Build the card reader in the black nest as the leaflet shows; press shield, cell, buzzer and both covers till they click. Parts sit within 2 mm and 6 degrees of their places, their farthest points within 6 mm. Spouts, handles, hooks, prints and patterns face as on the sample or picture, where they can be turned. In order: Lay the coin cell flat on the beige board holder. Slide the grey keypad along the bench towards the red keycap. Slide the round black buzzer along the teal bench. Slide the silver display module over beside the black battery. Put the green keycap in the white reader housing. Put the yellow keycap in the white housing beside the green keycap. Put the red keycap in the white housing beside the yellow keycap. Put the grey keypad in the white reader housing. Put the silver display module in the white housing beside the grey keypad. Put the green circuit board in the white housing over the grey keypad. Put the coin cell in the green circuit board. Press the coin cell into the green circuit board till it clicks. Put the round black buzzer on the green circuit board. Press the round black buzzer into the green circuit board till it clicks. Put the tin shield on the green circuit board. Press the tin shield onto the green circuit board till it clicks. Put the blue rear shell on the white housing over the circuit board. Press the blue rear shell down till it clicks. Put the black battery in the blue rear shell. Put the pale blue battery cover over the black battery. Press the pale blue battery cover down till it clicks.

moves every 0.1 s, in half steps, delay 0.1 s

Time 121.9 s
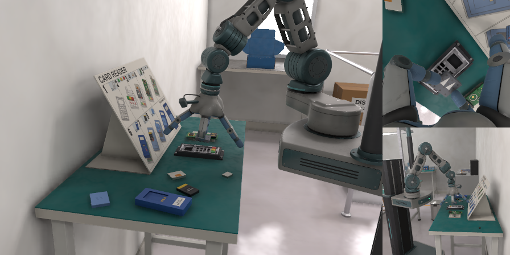C519 R512598504490600502517500599035t500473628i618500643m500527628r380500642e564479517

R500516497
hold
hold
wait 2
R500502500
R501504498499502502500
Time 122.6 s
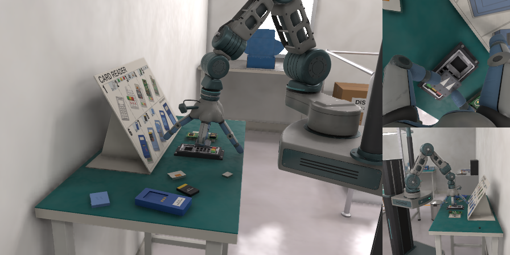C519 R512601503490599502517500599035t500473628i618500643m500527628r380500642e562480515

R501506498
R500508500
R500510500
R500512500
R500510500
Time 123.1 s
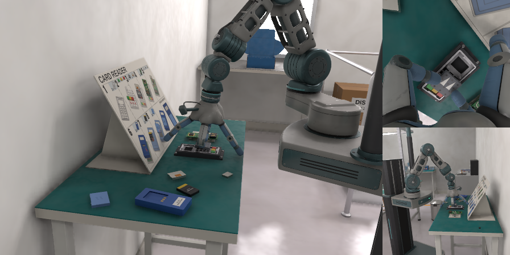C519 R512603503489599501518501598035t500473628i618500643m500527628r380500642e561481515

R500508500
R500504500502500501500
R500502500
hold
hold
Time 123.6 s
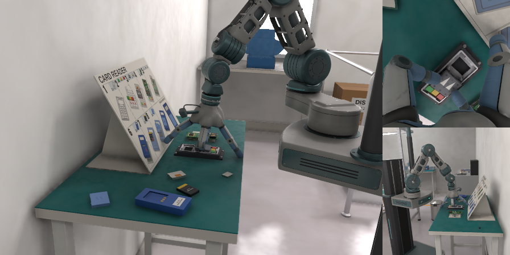C519 R512605503489599502518500598035t500473628i618500643m500527628r379500641e559482514

Ri501500500
Rt500499500i499500500m500499500
Rt500498500i499500500m500502500
Rt500497500i499500500m500503500
hold
Ri501500500
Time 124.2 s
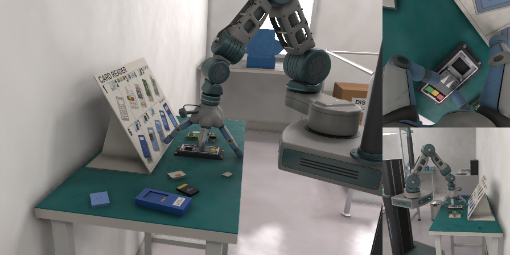C519 R512605503489599502518500598038t500472628i617500643m500528628r379500641e559482514

R500498500
R500496500
R500494500
Ri501500499r499500499
Ri503500497r498500498
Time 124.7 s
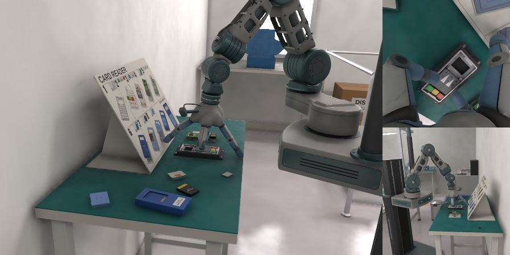C519 R512604503489599502518500598041t500470628i618500642m500530628r379500641e560481515

Ri504500497
Rr498500498
R500494500t500505500i504500497m500495500r498500498
R500482500
R502474491500498500500t500505500m500495500
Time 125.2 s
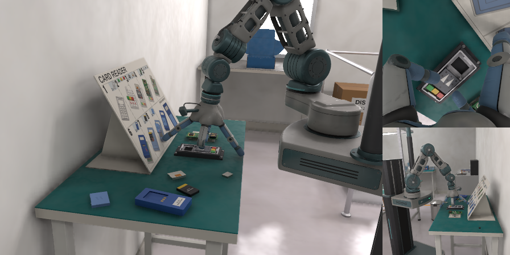C519 R512603503489599502518500598037t500472628i623500639m500528628r377500639e560481515

R505472478500496497500t500503498i499500501m500495497r501500500
R508476460500490497500t500500499i501500500m500499499r500500499
R512484442500478497500t500500501m500499500
R511492425500468494500t500500501r499500499
R503498410501460493500m500500501r500500501
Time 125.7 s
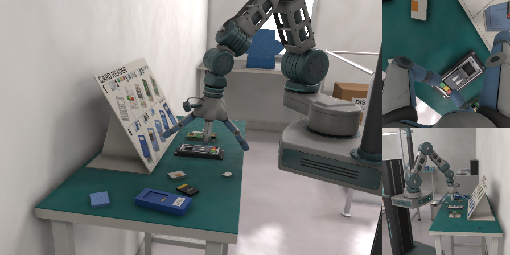C519 R514597491491600500503500600029t500476628i625500638m500524627r376500638e563478511

R484502408501456493500r499500500
R463504414501456493500
R446502425501458493500
R435502437501460493500
R432508444501464496500e442536461
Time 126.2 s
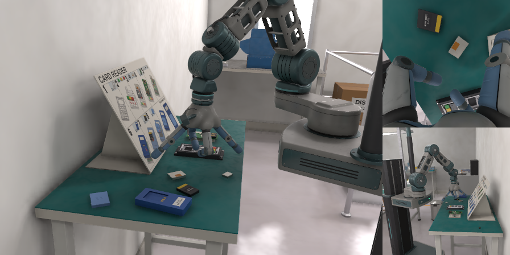C519 R506597471498600500467500595029t500476628i625500638m500524627r375500638e553482501

R432518447500472497500
R447526460501482498500
R471528478500492500500
R490522494
hold
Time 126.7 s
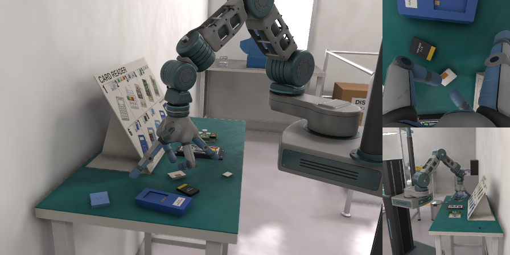C519 R493603461501600500450500587029t500476628i625500638m500524627r375500638e539491492

hold
hold
R502500501
hold
hold
hold
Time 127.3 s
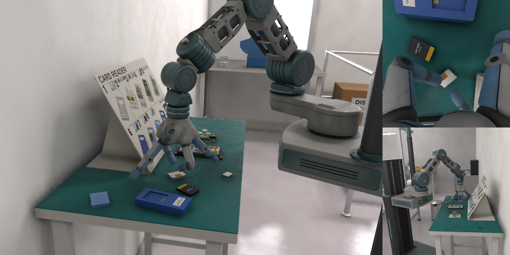C519 R493603461500600500451500587029t500476628i625500638m500524627r375500638e538491491

R500508500
R500516500
R500522500
R500524500
R500520500
R500514500
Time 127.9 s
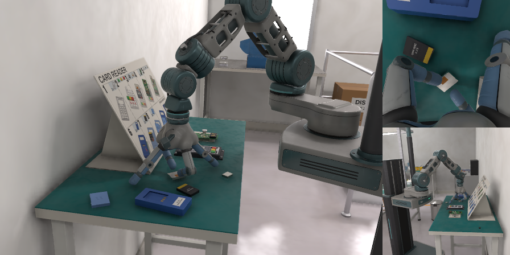C519 R493608461500600500451500587029t500476628i625500638m500524627r375500638e537493490

Ri501500499
Rr501500501
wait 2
Rt500505500i498500501m500495500
hold
Rt500505500m500495500
